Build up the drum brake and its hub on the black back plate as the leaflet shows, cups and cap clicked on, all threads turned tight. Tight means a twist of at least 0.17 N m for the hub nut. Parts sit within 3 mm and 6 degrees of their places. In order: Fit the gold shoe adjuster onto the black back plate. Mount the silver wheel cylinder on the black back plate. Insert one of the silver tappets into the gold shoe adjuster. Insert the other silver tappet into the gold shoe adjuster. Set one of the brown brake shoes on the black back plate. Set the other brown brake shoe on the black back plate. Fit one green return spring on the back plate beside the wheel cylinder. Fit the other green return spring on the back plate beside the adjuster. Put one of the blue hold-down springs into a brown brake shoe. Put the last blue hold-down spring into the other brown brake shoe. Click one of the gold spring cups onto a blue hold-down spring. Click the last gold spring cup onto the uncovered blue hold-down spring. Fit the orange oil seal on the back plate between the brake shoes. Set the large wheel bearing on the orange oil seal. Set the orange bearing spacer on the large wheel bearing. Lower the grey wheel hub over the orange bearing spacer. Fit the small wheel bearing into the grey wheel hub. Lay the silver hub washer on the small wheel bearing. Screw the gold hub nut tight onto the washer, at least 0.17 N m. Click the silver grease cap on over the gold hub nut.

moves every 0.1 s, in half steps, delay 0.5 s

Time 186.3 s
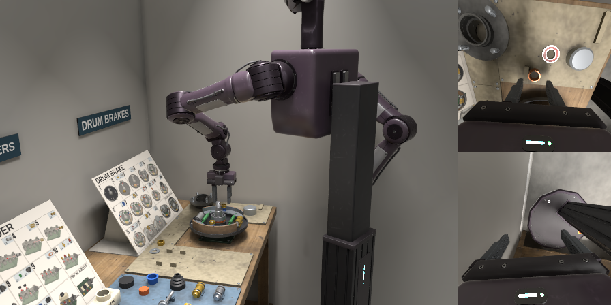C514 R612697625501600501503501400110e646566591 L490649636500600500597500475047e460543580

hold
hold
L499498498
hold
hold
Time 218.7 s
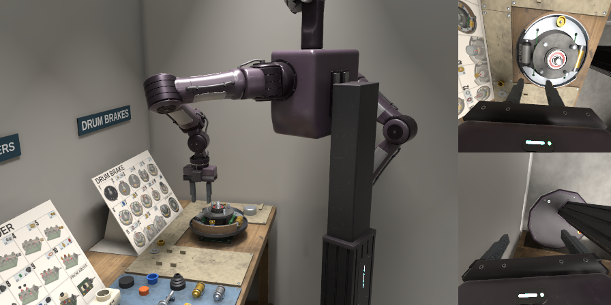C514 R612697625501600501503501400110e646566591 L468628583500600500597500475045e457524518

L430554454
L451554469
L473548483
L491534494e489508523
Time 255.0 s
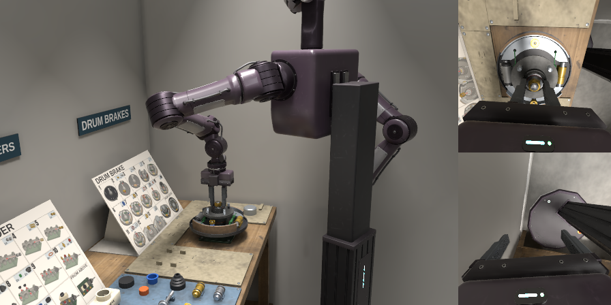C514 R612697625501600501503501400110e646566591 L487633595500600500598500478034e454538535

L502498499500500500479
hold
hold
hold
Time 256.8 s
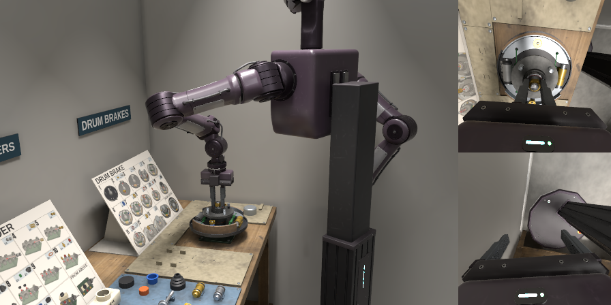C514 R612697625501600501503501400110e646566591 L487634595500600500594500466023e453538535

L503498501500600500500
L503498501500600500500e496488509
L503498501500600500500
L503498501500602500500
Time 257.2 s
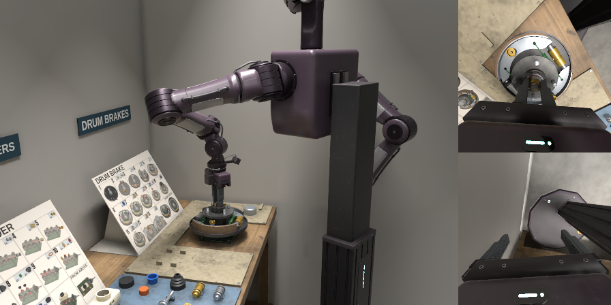C514 R612697625501600501503501400110e646566591 L487634595500600500543500409023e453535537

L503498501499602498500e495488508
L503498501499600498500
L503498501500600500500
L503498501500600500500e497486511
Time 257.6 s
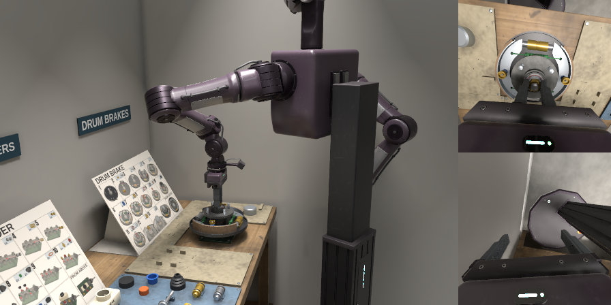C514 R612697625501600501503501400110e646566591 L487634595500600500458500409023e452533539

L503498501500600500500
L503498501500602500500
L503496501500602500500
L503496501500600500500e499484514
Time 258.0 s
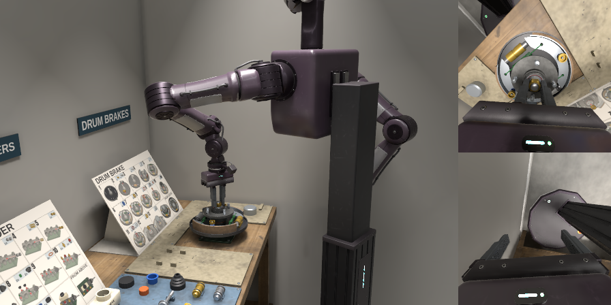C514 R612697625501600501503501400110e646566591 L487634595500600500411500455023e451531540

L503496501500600500500
L503496501500602500500
L503496501500602500500
L503496501500598500500e497482511
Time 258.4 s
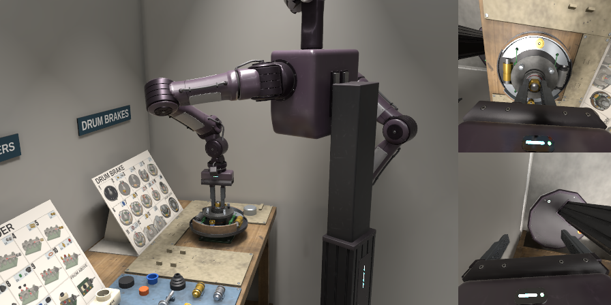C514 R612697625501600501503501400110e646566591 L487634595500600500408500540023e451528542

L503496501500590500500
L503496501500576500511
L503496501500544500500
hold
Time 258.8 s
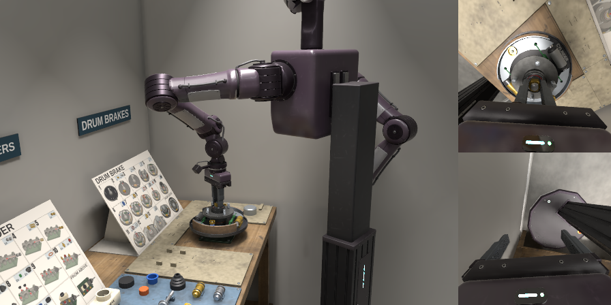C514 R612697625501600501503501400110e646566590 L487634595500600500454500589023e450526544

L503496501500502500500
hold
hold
L502500496500496500500
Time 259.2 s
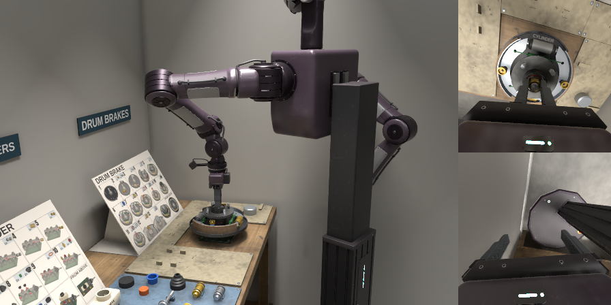C514 R612697625501600501503501400110e646566590 L487634595500600500514500599023e450523546

L501500497500484500500
L502502499498468501500
L502502499498446501500
L502500499500428500500
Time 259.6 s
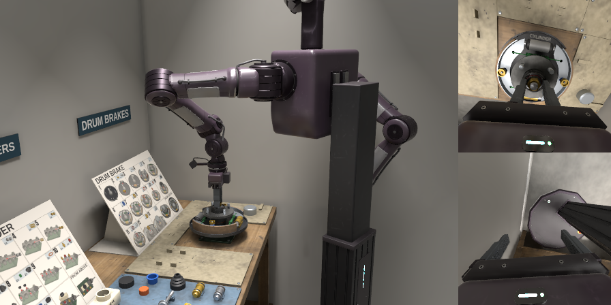C514 R612697625501600501503501400110e646566591 L487633595500600501517500599034e450522546

L502498499501410502500e500508493
L503498498501398502500
L503498501500396500500
L502500499500396500500
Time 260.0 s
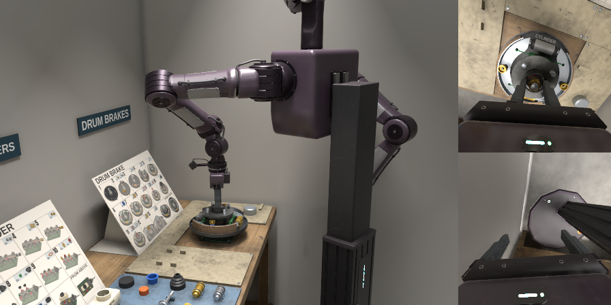C514 R612697625501600501503501400110e646566591 L487634595500600500499500600034e450523546

L502500499500394500500
L502498499500394500500e501508490
L503498501500394500500
L503500501500394500500
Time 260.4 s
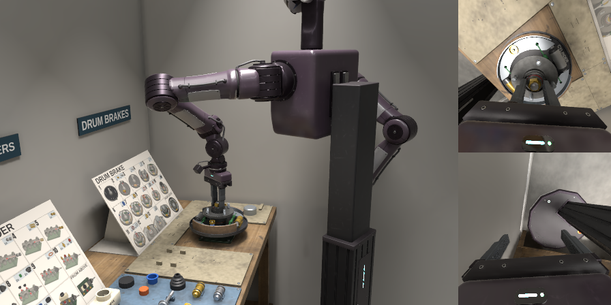C514 R612697625501600501503501400110e646566590 L487634595499600500434500575034e450526544

L502500499501394502500
L502498499499394503500
L504498500500394500500e502508496
L503500501500394500500
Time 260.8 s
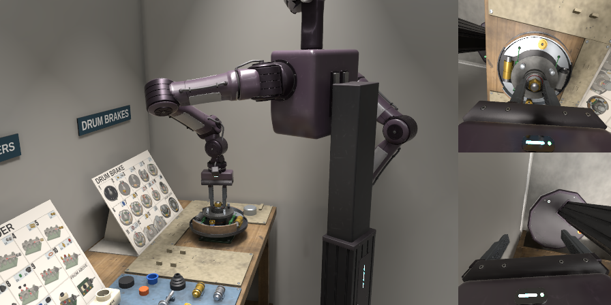C514 R612697625501600501503501400110e646566590 L487634595500600499400500504034e451529542

L502498499500394500500
L502498499500394500500
L503498501500394500500e502506496
L502500499500394500500
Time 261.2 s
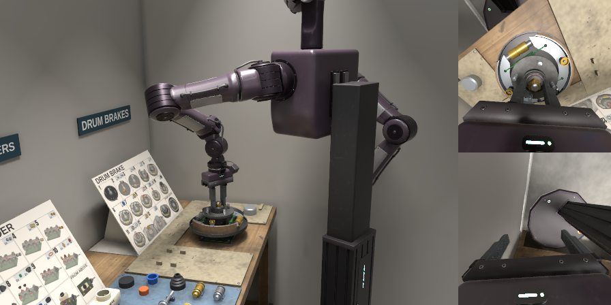C514 R612697625501600501503501400110e646566591 L487634595500600499429500430034e452532540

L502500499500394500500
L503500498498394501500
L503498501500394500500e503508498
L503498501500396500500
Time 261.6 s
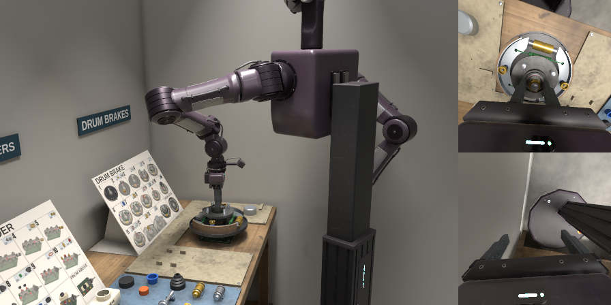C514 R612697625501600501503501400110e646566591 L487634595501600500503500400034e452535537

L502498499500396500500
L502498499500396500500
L504498500500404500500e502504499
L504500500500420500500
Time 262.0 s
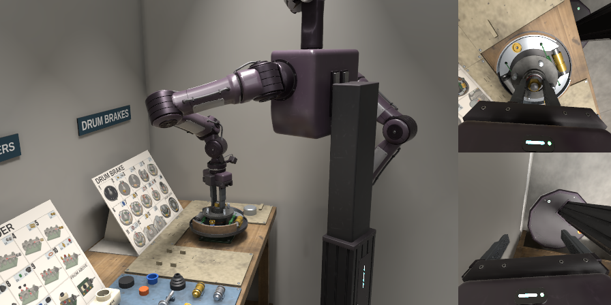C514 R612697625501600501503501400110e646566591 L487634595501600500575500434034e453537536

L503500501500454500500
hold
L502498499
L502498499500500500479
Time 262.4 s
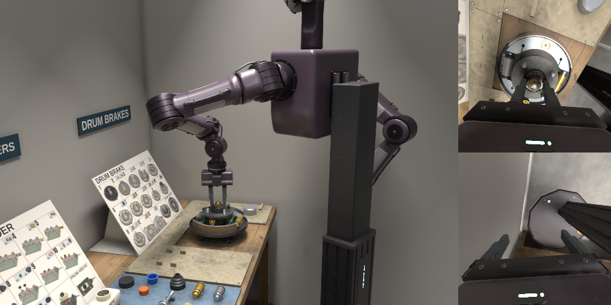C514 R612697625501600501503501400110e646566591 L487634595500600501600500507034e454539534

hold
hold
hold
hold
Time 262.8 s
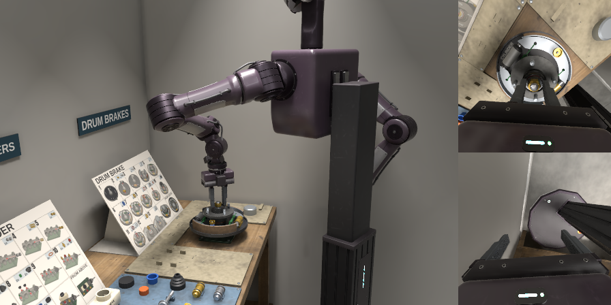C514 R612697625501600501503501400110e646566591 L487634595500600501594500535034e454539534

hold
hold
hold
L504498500500534500500
L504498500500570500500
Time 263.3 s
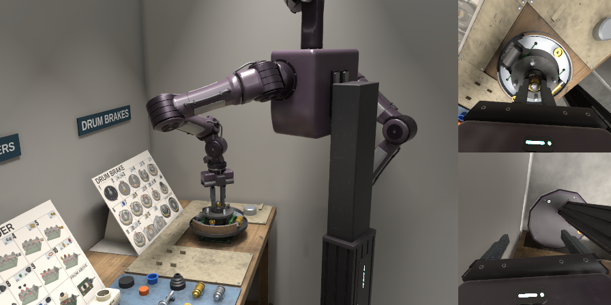C514 R612697625501600501503501400110e646566591 L487634595500600501594500535023e454539534

L504498500500592500500
L504498500500602500500e494486509
L504498500500606500500
L504498500500606500500
L504498500500606500500
L504498500500608500500
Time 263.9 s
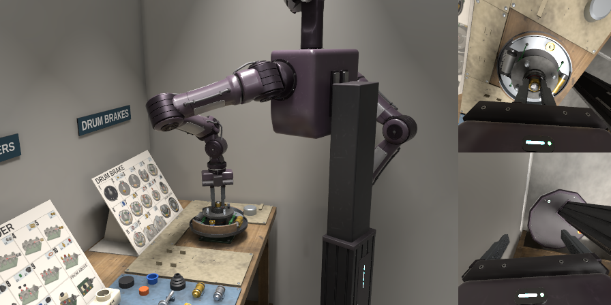C514 R612697625501600501503501400110e646566591 L487634595500600500600500501023e454539535

L504498500500608500500e495488508
L503498501500608500500
L503498501500606500500
L503498501500606500500e495488508
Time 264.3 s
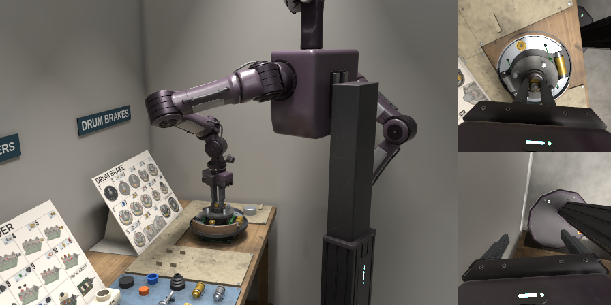C514 R612697625501600501503501400110e646566591 L487634595501600500569500428023e453537536

L503498501500608500500
L503498501500608500500
L503498501500606500500e497488511
L503498501500606500500
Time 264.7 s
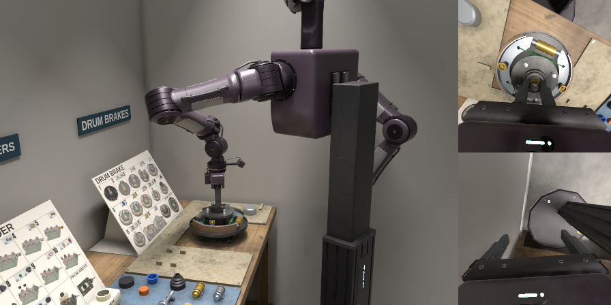C514 R612697625501600501503501400110e646566591 L487634595500600500494500400023e452535538

L503496501499606498500
L503496501499606498500e497486511
L503496501500598500500
L503496501500582500500
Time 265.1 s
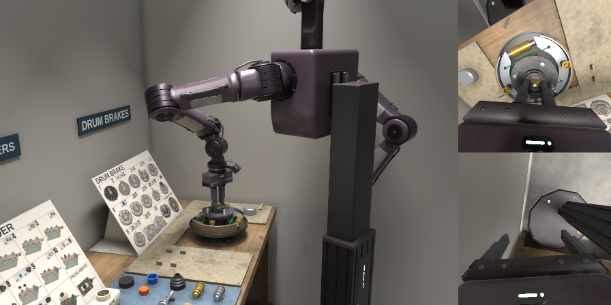C514 R612697625501600501503501400110e646566591 L487634595500600500417500445023e451532540

L503496501500552500500
hold
hold
hold
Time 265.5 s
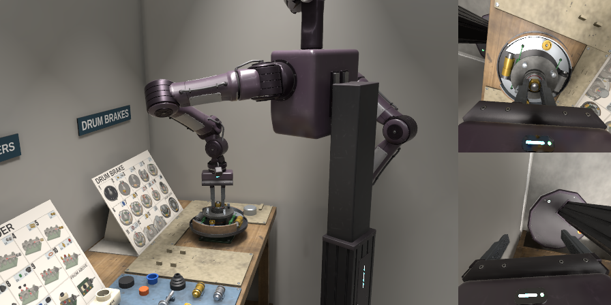C514 R612697625501600501503501400110e646566591 L487634595500600500401500510023e451530542

hold
hold
L501496497
hold
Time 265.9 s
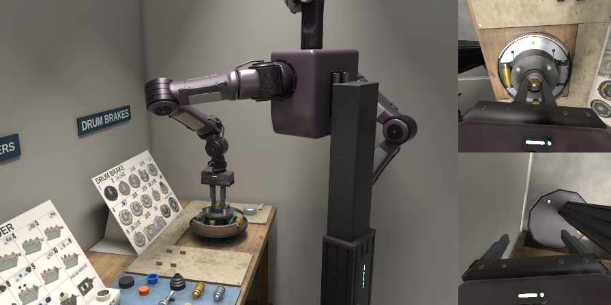C514 R612697625501600501503501400110e646566591 L487634595500600500408500538025e451529542

hold
L501496497500504500512
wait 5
L502488499
L503470501
L509460506500500500515
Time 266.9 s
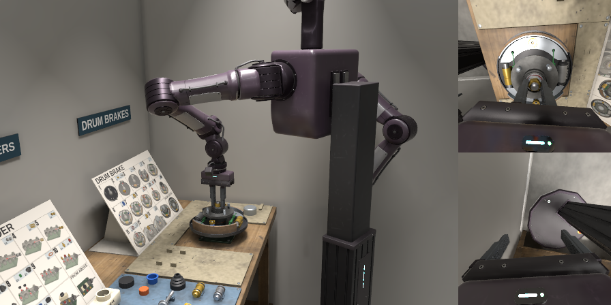C514 R612697625501600501503501400110e646566591 L487634595500600500408500539026e451529542

L516462518498502501500e493480528
L529474539498504501527e496490563
L544494564500504500500e500504592
L554510577500504500533
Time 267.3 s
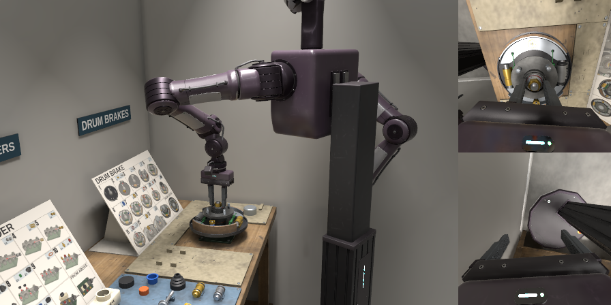C514 R612697625501600501503501400110e646566591 L487633595500600500408500540037e451528541

L557518582500504500500
L556522580500504500500
L556526576500504500500
L555530574500504500500
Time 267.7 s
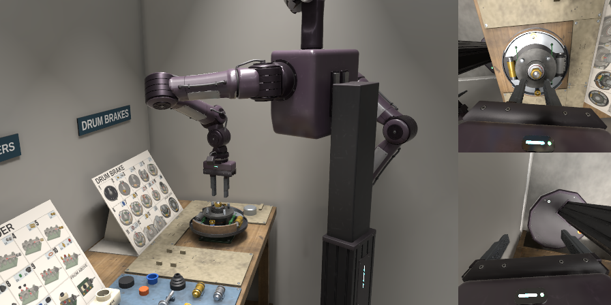C514 R612697625501600501503501400110e646566591 L490625599499600500409500541037e450525548

L553534575502504499500
L548542571503506501500
L544550564
L535550549502504499500
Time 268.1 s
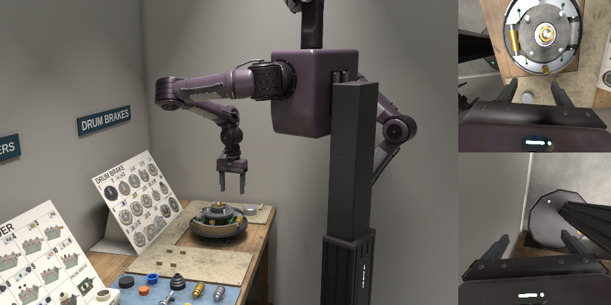C514 R612697625501600501503501400110e646566591 L502629617500600499410500544070e454530572

L521544527
L508534509
L500522500
L499512498
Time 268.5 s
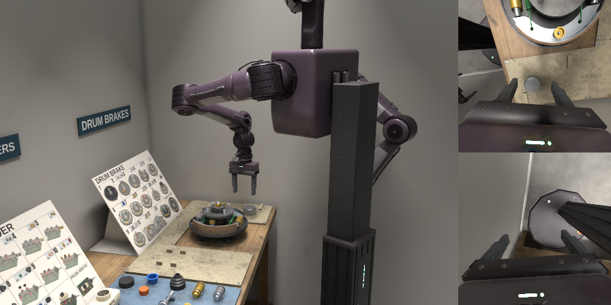C514 R612697625501600501503501400110e646566591 L514637634499600499412500547070e465537590

hold
hold
hold
hold
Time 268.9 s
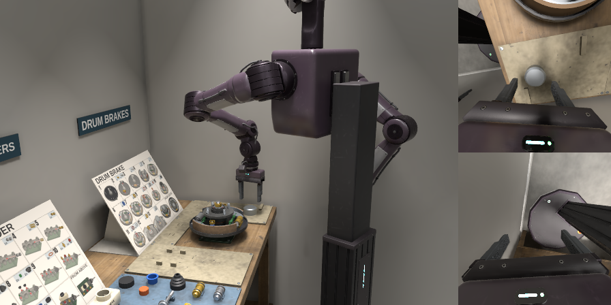C514 R612697625501600501503501400110e646566591 L519648642500600499413500549070e473544597

hold
L498500497
hold
L500500496
hold
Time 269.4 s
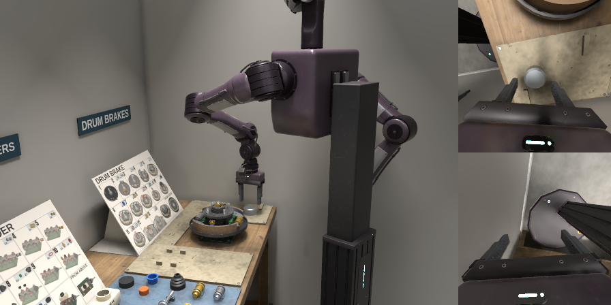C514 R612697625501600501503501400110e646566591 L519649642500600500413500549070e473544597

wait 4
L500514500500502500500
L500530500
L502534499
L500530500
L501522497
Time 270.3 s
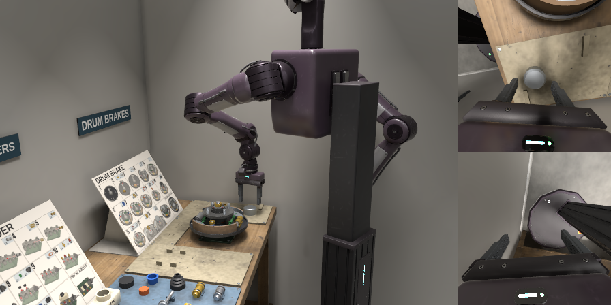C514 R612697625501600501503501400110e646566591 L519649642500600500413500549070e473544597

L499512498
L501504497
L501500497
L501500497501500502474
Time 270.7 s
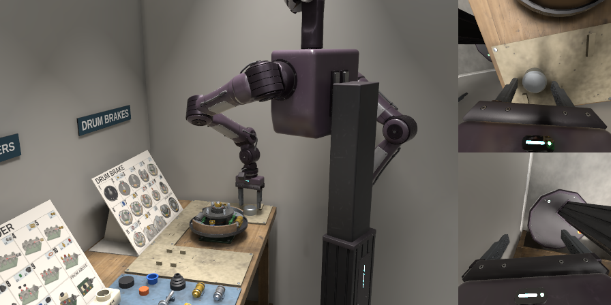C514 R612697625501600501503501400110e646566591 L519655642500600499413500550070e475548598

hold
hold
hold
hold
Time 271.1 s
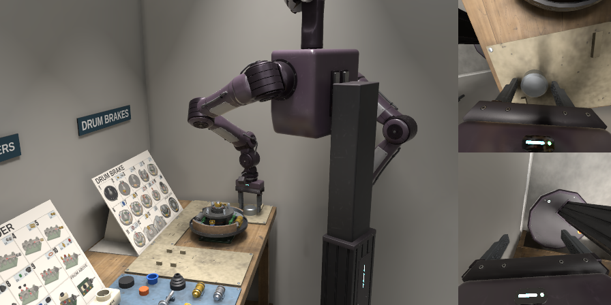C514 R612697625501600501503501400110e646566591 L519658642500600499413500550070e476549598

hold
hold
hold
L499480498
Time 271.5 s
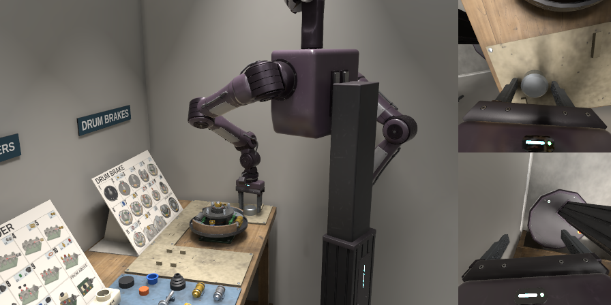C514 R612697625501600501503501400110e646566591 L519658642499600500413499550070e476549598

L498458497
L493436488
L487422475
L474422457e454450467
L463430443e446448451
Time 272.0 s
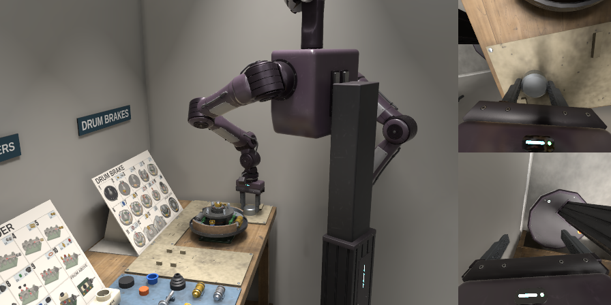C514 R612697625501600501503501400110e646566591 L519658642499600500413499550054e476549598

L456442433
L455452427
L451460424
L450466423
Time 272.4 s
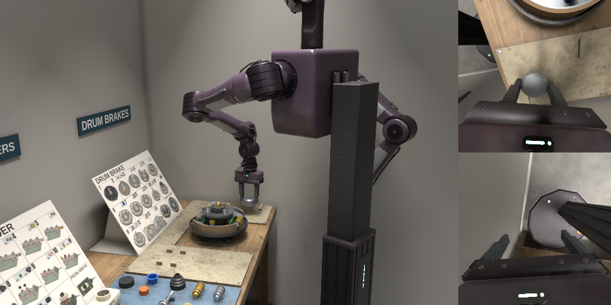C514 R612697625501600501503501400110e646566591 L517645640499600500413499550054e470542595

L449470421
L448474419
L451480420
L455486427
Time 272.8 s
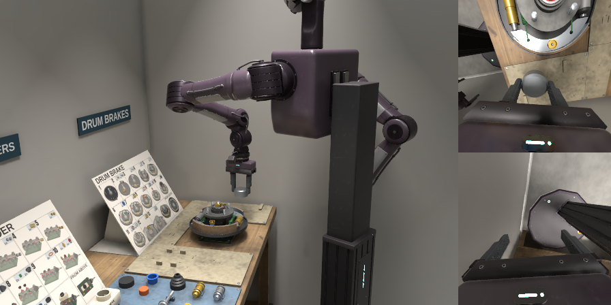C514 R612697625501600501503501400110e646566591 L507631624499600500413499550054e456530577

L466496444
L477504462
L489510481
L497510495
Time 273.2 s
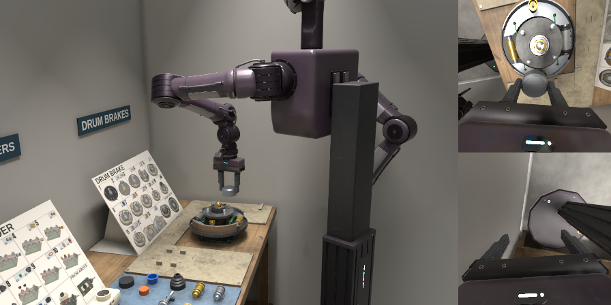C514 R612697625501600501503501400110e646566591 L496625609499600500413499550054e451526560

hold
L502500499
hold
hold
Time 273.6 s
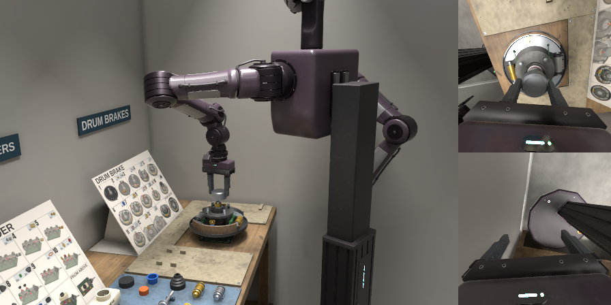C514 R612697625501600501503501400110e646566591 L488624596499600500413499550054e451523541

hold
hold
L504498502
L505498504
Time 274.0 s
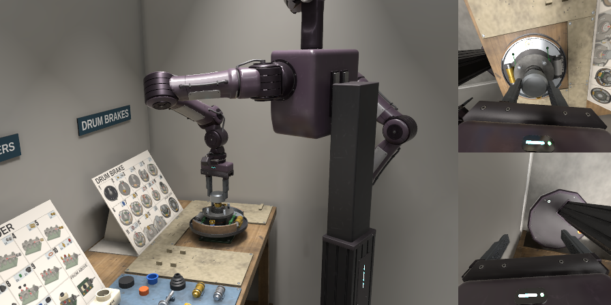C514 R612697625501600501503501400110e646566591 L487625595499600500413499550054e451524540

hold
hold
hold
hold
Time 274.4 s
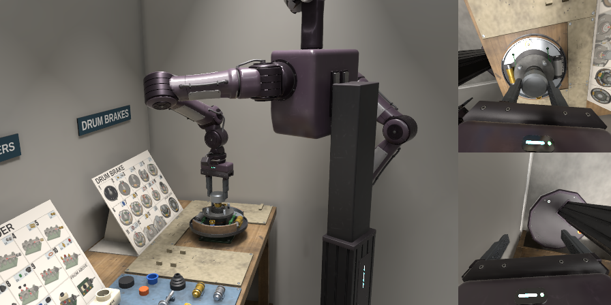C514 R612697625501600501503501400110e646566591 L487625595499600500413499550054e451524540

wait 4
L502512499499500498500e498500504
L501524497e500508504
L501526497e500512504
L503522498e498510501
L503518498e498508501
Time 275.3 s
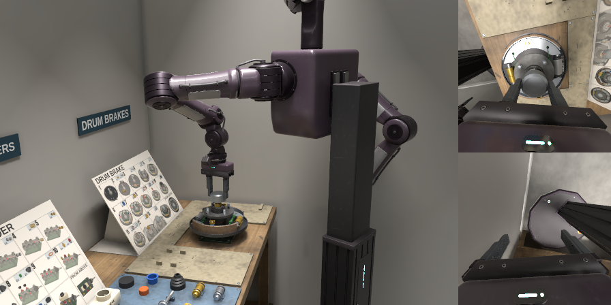C514 R612697625501600501503501400110e646566591 L487625595499600500413499550054e451524541

L503512501e499504506
L502506499500500500500
L502502499
hold
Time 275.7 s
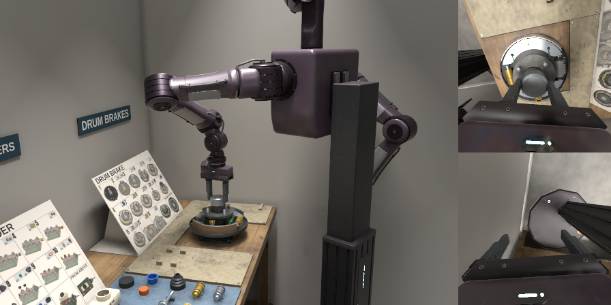C514 R612697625501600501503501400110e646566591 L487630595500600499413500550054e451525542

hold
L502502499500500500510
L502502499500500500507
hold
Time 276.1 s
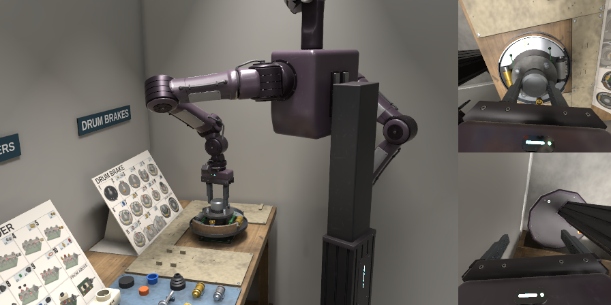C514 R612697625501600501503501400110e646566590 L487632595500600500413500550054e451527543

hold
hold
hold
hold
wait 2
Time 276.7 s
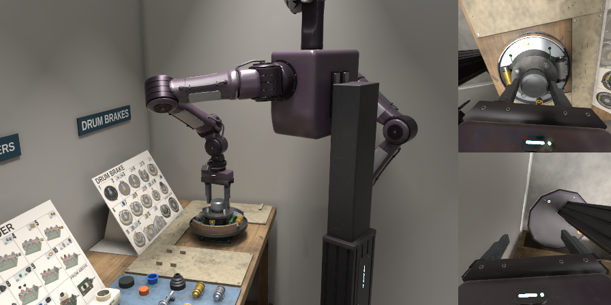C514 R612697625501600501503501400110e646566590 L487633595500600500413500550061e451527543

L502488499
L502478499
L503474501
L503476501
L503486498
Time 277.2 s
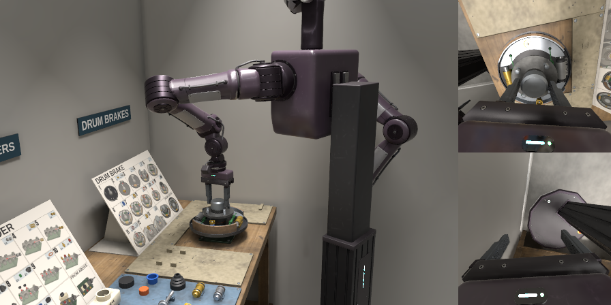C514 R612697625501600501503501400110e646566590 L487633595500600500413500550061e451527542

hold
hold
L500498500500500500460
L502498499500500500460
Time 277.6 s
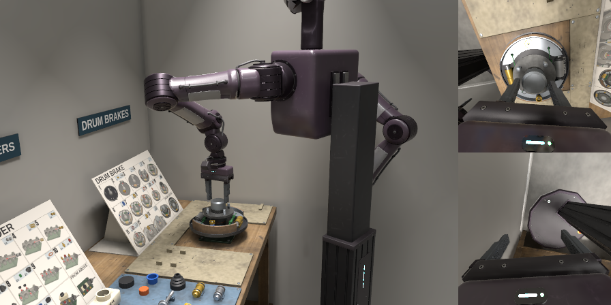C514 R612697625501600501503501400110e646566590 L487628595500600500413500550061e451525541

L503498501500500500460
hold
L502500499
L502500499500500500472
